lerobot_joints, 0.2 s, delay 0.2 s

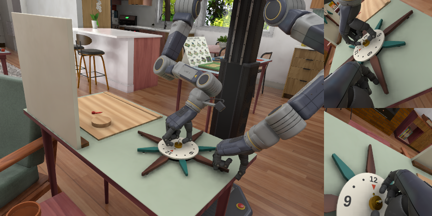R joints -17 32 -58 69 -10 -89 91, 440 78 805, 0 0 -100, 94 -35 0, 21, tips 17 21 106, 17 72 107, 6 43 71, -10 40 61, -22 40 55. L joints 66 63 -111 71 112 -55 -90, 432 266 798, 0 0 -100, -13 99 0, 35, tips 15 -12 124, 15 -81 125, 7 -44 75, -10 -40 66, -22 -39 60. Torso joints 643. Base. Camera 1006 496 1217, -70 -62 -37, -68 73 6
{"right_j1.pos": -17.3, "right_j2.pos": 32.4, "right_j3.pos": -57.6, "right_j4.pos": 69.2, "right_j5.pos": -10.1, "right_j6.pos": -88.7, "right_j7.pos": 90.9, "right_grip.pos": 22, "right_thumb_x.pos": 16.7, "right_thumb_y.pos": 21.4, "right_thumb_z.pos": 106.4, "right_index_x.pos": 17.1, "right_index_y.pos": 72.0, "right_index_z.pos": 107.3, "right_middle_x.pos": 6.3, "right_middle_y.pos": 42.8, "right_middle_z.pos": 70.6, "right_ring_x.pos": -10.0, "right_ring_y.pos": 40.3, "right_ring_z.pos": 61.4, "right_little_x.pos": -21.9, "right_little_y.pos": 39.6, "right_little_z.pos": 54.7, "left_j1.pos": 66.3, "left_j2.pos": 63.4, "left_j3.pos": -111.2, "left_j4.pos": 70.8, "left_j5.pos": 111.8, "left_j6.pos": -55.5, "left_j7.pos": -90.3, "left_grip.pos": 37, "left_thumb_x.pos": 15.2, "left_thumb_y.pos": -12.2, "left_thumb_z.pos": 124.3, "left_index_x.pos": 14.9, "left_index_y.pos": -81.3, "left_index_z.pos": 125.0, "left_middle_x.pos": 6.5, "left_middle_y.pos": -43.8, "left_middle_z.pos": 74.6, "left_ring_x.pos": -9.9, "left_ring_y.pos": -40.3, "left_ring_z.pos": 66.4, "left_little_x.pos": -21.5, "left_little_y.pos": -39.1, "left_little_z.pos": 60.0, "t1.pos": 643.1, "forward.pos": 0.0, "left.pos": 0.0, "turn_left.pos": 0.0}

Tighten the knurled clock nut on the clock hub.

{"right_j1.pos": 11.0, "right_j2.pos": 27.3, "right_j3.pos": -73.1, "right_j4.pos": 81.3, "right_j5.pos": 5.0, "right_j6.pos": -58.8, "right_j7.pos": 37.0, "right_grip.pos": 22, "right_thumb_x.pos": 16.6, "right_thumb_y.pos": 22.0, "right_thumb_z.pos": 106.8, "right_index_x.pos": 16.7, "right_index_y.pos": 71.8, "right_index_z.pos": 107.3, "right_middle_x.pos": 6.3, "right_middle_y.pos": 43.2, "right_middle_z.pos": 73.5, "right_ring_x.pos": -10.0, "right_ring_y.pos": 40.8, "right_ring_z.pos": 65.1, "right_little_x.pos": -21.1, "right_little_y.pos": 39.4, "right_little_z.pos": 59.4, "left_j1.pos": 66.2, "left_j2.pos": 63.2, "left_j3.pos": -111.2, "left_j4.pos": 70.5, "left_j5.pos": 111.8, "left_j6.pos": -55.5, "left_j7.pos": -90.5, "left_grip.pos": 37, "left_thumb_x.pos": 15.1, "left_thumb_y.pos": -12.4, "left_thumb_z.pos": 124.3, "left_index_x.pos": 14.9, "left_index_y.pos": -81.3, "left_index_z.pos": 125.0, "left_middle_x.pos": 6.5, "left_middle_y.pos": -43.8, "left_middle_z.pos": 74.7, "left_ring_x.pos": -10.2, "left_ring_y.pos": -40.7, "left_ring_z.pos": 65.8, "left_little_x.pos": -21.3, "left_little_y.pos": -39.1, "left_little_z.pos": 60.0, "t1.pos": 644.3, "forward.pos": 0.0, "left.pos": 0.0, "turn_left.pos": 0.0}
